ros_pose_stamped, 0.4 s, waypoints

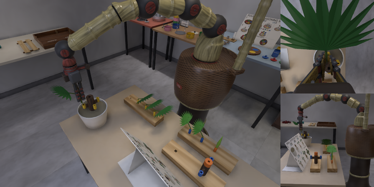R 846 -41 249, 0 0 -100, 30 -95 0, 12. Camera 797 706 827, -30 -71 -64, -92 39 0
pose: {position: {x: 0.8463, y: -0.0414, z: 0.2488}, orientation: {x: -0.988, y: -0.153, z: 0.001, w: 0.001}}
gripper: {position: 0.0116}

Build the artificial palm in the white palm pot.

pose: {position: {x: 0.8457, y: -0.0423, z: 0.2417}, orientation: {x: -0.988, y: -0.154, z: -0.002, w: 0.001}}
gripper: {position: 0.0074}
